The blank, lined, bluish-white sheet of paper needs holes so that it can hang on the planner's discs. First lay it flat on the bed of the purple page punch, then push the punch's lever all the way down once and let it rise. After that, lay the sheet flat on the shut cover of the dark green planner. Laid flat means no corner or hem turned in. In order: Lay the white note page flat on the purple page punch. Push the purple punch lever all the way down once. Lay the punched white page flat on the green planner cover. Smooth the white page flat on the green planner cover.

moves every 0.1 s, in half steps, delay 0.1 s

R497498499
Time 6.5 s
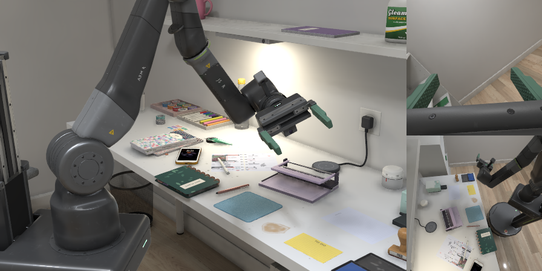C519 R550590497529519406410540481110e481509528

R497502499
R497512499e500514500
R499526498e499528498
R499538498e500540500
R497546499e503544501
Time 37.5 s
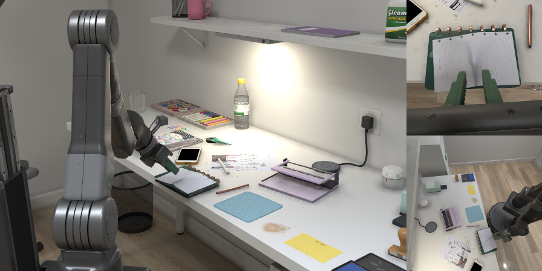C519 R472658620549577542565500424024e436539542

R504534501498500501500
R502528499
R502522499
R502516499
R502512499
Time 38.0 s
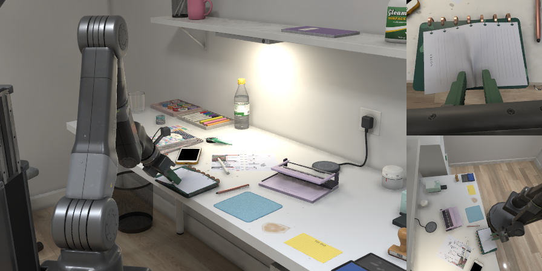C519 R473666620549577541565499424024e439543550

hold
R501504497
hold
hold
hold
R501500497500500500500
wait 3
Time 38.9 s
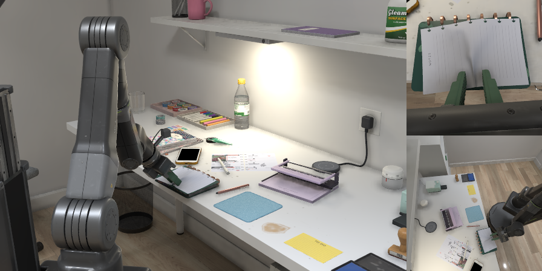C519 R473667620549577542565500424024e440543551

hold
hold
hold
hold
R501498497500500500513
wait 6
R499488498
R499470498
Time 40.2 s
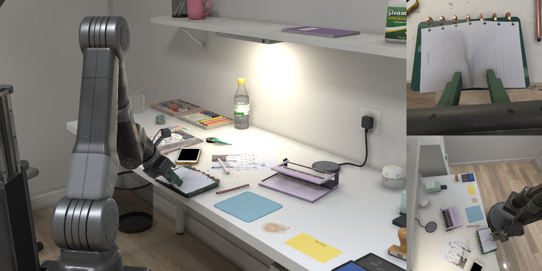C519 R473667620549577541565500424037e440543551

R496446495
R491424492502500499540
R485410486503500497540
R482408483503500497540
R482422485501500497540
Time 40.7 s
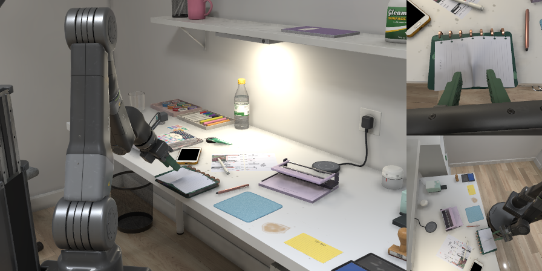C519 R471651619549576543565500424037e434536537

R487442487501500497540
R493466492502500499540
R499486496502502499540
R499498498500502500540
R500500500500500500540
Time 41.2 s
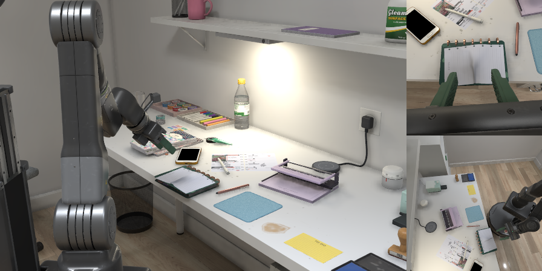C519 R468637616550574544565500424062e431532524

R501498497500500500528
hold
hold
R503510501500500500460
R506524504500500500460
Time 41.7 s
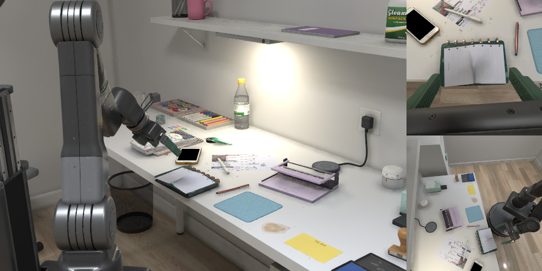C519 R468637616551575543565500424105e431532524

R509540508499500503460
R511550509499500503460
R513554508499500503460
R511554509499502503460
R511552509499502503460
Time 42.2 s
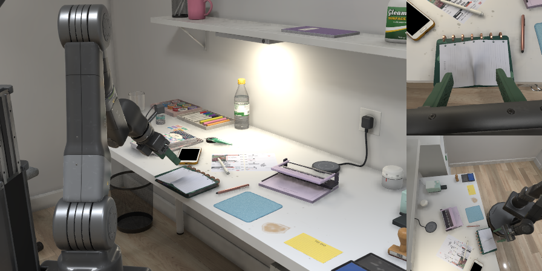C519 R470648619550576542565500424065e433536535

R509550508498500501471
R508546506
R508542504501500502500
R505536503
R503528501
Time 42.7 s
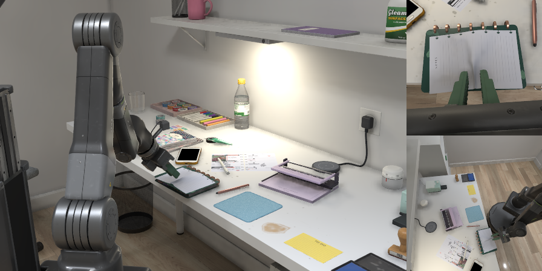C519 R473662621549577541564500423017e438541548

R500520500500500500500
R501516497
hold
hold
hold
